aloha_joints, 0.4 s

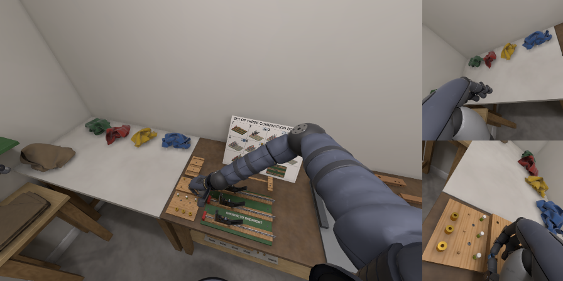R joints 80 25 -129 94 22 -25 78, 498 -44 57, 0 0 -100, 72 70 0, 0, tips 17 35 106, 19 56 108, 6 43 69, -10 41 61, -21 40 55. L joints 104 97 -69 133 91 -87 37, 372 370 479, 0 0 -100, -100 0 0, 96, tips 15 12 123, 21 -106 124, 4 -106 125, -13 -107 122, -28 -104 102. Torso joints 890. Base. Camera 131 -20 745, 72 -18 -68, -24 -97 0
[1.820, 1.686, -1.208, 2.318, 1.583, -1.516, 0.642, 1.00, 0.015, 0.012, 0.123, 0.021, -0.106, 0.124, 0.004, -0.106, 0.125, -0.013, -0.107, 0.122, -0.028, -0.104, 0.102, 1.393, 0.431, -2.250, 1.637, 0.390, -0.443, 1.354, 0.00, 0.017, 0.035, 0.106, 0.019, 0.056, 0.108, 0.006, 0.043, 0.069, -0.010, 0.041, 0.061, -0.021, 0.040, 0.055, 0.890, 0.000, 0.000, 0.000]

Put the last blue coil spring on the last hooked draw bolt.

[1.819, 1.686, -1.208, 2.321, 1.581, -1.516, 0.644, 1.00, 0.015, 0.012, 0.123, 0.021, -0.106, 0.124, 0.004, -0.106, 0.125, -0.013, -0.107, 0.122, -0.028, -0.104, 0.102, 1.426, 0.634, -2.199, 1.818, 0.370, -0.641, 1.479, 0.00, 0.017, 0.037, 0.105, 0.018, 0.053, 0.106, 0.006, 0.043, 0.069, -0.010, 0.042, 0.061, -0.020, 0.040, 0.056, 0.890, 0.000, 0.000, 0.000]
